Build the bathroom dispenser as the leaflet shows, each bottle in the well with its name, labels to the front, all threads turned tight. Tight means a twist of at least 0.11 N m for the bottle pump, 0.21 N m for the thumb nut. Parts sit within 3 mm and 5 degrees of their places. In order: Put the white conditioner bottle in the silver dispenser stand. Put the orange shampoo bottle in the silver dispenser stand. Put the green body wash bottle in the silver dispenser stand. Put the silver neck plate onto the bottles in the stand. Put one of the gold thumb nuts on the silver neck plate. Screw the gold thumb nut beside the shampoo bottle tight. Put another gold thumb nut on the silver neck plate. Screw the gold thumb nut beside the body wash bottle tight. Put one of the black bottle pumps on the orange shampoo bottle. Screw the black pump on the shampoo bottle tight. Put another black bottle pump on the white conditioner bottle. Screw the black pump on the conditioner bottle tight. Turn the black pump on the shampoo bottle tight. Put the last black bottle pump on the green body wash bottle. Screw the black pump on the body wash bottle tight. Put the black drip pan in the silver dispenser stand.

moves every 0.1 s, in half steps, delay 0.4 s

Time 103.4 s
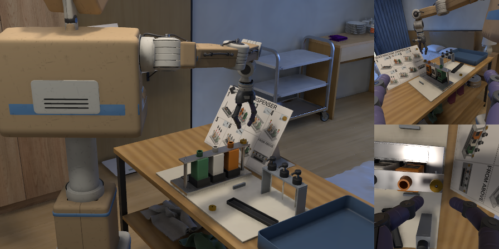C522 R554680708500600500582500558035t500474646i500525647e537598660 L374635701599507486486507401126t500575646i500426647e293623655

hold
hold
hold
hold
R493494489507504503500t500496500i500504500
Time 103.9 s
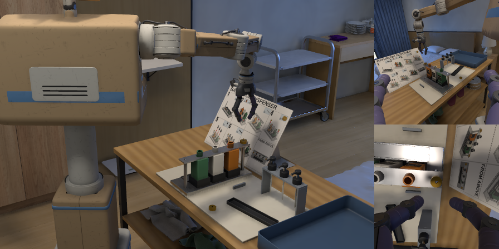C522 R554675708500600500582500557035t500474646i500525647e536592661 L374630700599507486486507401126t500575646i500426647e295617656

R487496478512508508500
R476512458517512511500t500497500
R466532440517512513500e555510400
R457548428517512511500e548504393
R452560423517512511500e536500404
R454564422514514509500
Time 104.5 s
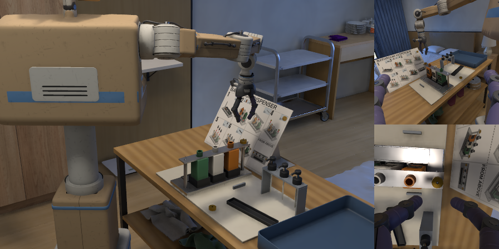C522 R552675706497600505584499554041t500471646i500529647e544594650 L374630700599507486485507401126t500575646i500426647e295617656

R455568420514514509500
R459568417514514509500
R463566416514514509500
R462564410516514509500
R465558409516514507500
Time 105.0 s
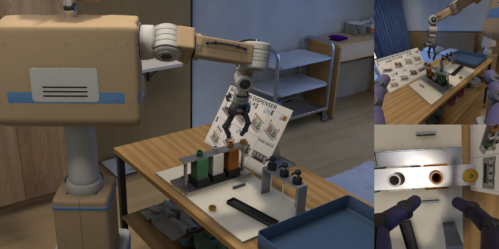C522 R543689690492598518589499545043t500470646i500529647e552594630 L375630700599507486485507401126t500575646i500426647e295617656

R466552405515516505500
R466546401515516505500
R465540397517516504500
R466534395517516504500
R466532393517520504500
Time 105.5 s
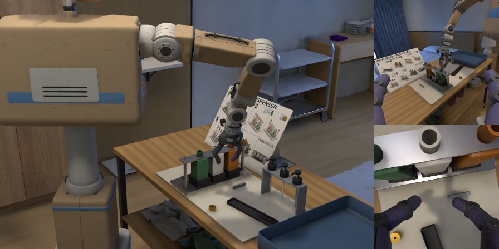C522 R532707667489594532595500533043t500470646i500529647e554593618 L375630700599507486485507401126t500575646i500426647e295617656

R467528399519522502500
R473524416518524500500
R477520433516526500500
R485514460515522501500
R491508477510518500500
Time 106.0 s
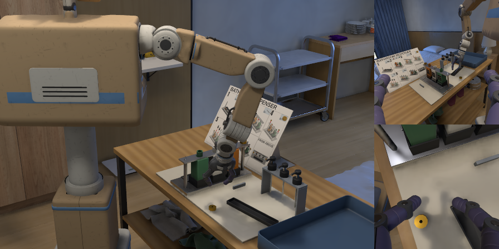C522 R524717641491588546599501517043t500470646i500529647e550606608 L375630700599507486485507401126t500575646i500426647e295617656

R496504493506510499500
hold
L500498498
hold
hold
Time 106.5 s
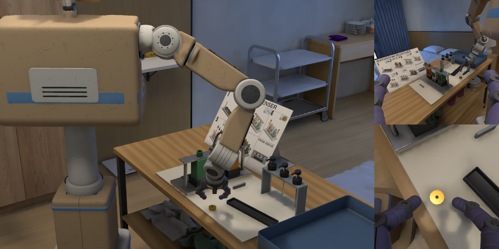C522 R520721630500582557600501499043t500470646i500529647e543616599 L374630700599507486485507401126t500575646i500426647e295617656

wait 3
R500498500
hold
hold
R500498498
R500508500
R501522506e490520508
R501536512
R499542513500502500500
